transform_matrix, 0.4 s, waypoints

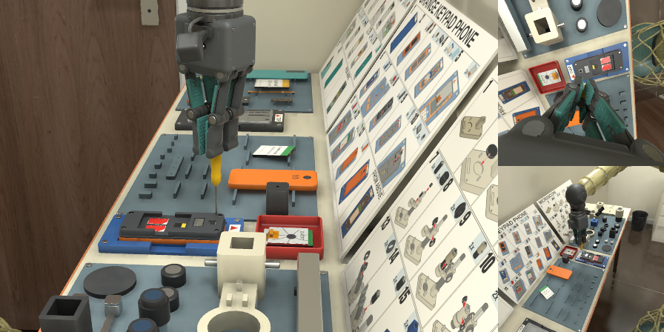R 634 -122 129, -2 0 -100, -85 53 2, 6. Base. Camera 726 -852 404, -6 92 -39, 100 7 0
matrix: -0.531 -0.847 -0.020 0.634 -0.848 0.531 -0.004 -0.122 0.014 0.015 -1.000 0.129; gripper: 0.006
base: 0.000 0.000 0.000

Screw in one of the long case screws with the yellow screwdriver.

matrix: -0.533 -0.846 -0.021 0.637 -0.846 0.533 -0.004 -0.118 0.014 0.016 -1.000 0.129; gripper: 0.000
